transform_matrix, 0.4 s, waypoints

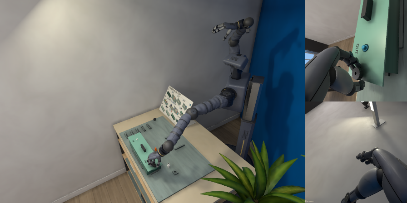R 222 8 825, 68 7 -73, 59 54 60, 96, tips 15 -12 123, 21 106 124, 4 106 125, -13 107 122, -28 104 102. L 398 848 109, -3 26 -97, -99 -14 0, 31, tips 15 -23 125, 24 -69 125, 6 -69 125, -9 -40 59, -21 -39 53. Base. Camera -142 1558 1219, 48 -70 -53, -85 -52 -10
right matrix: -0.437 0.589 0.681 0.222 0.839 0.539 0.073 0.008 -0.324 0.603 -0.729 0.825; gripper: 0.096; thumb: 0.015 -0.012 0.123; index: 0.021 0.106 0.124; middle: 0.004 0.106 0.125; ring: -0.013 0.107 0.122; little: -0.028 0.104 0.102
left matrix: 0.132 -0.991 -0.031 0.398 -0.956 -0.136 0.259 0.848 -0.261 -0.004 -0.965 0.109; gripper: 0.031; thumb: 0.015 -0.023 0.125; index: 0.024 -0.069 0.125; middle: 0.006 -0.069 0.125; ring: -0.009 -0.040 0.059; little: -0.021 -0.039 0.053
base: 0.000 0.000 0.000

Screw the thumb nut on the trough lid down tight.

right matrix: -0.436 0.589 0.681 0.222 0.839 0.539 0.073 0.008 -0.324 0.603 -0.729 0.825
left matrix: 0.479 -0.874 -0.080 0.400 -0.860 -0.486 0.158 0.850 -0.177 -0.007 -0.984 0.109; gripper: 0.032; index: 0.024 -0.070 0.125; middle: 0.006 -0.068 0.125; ring: -0.009 -0.040 0.058; little: -0.021 -0.039 0.054
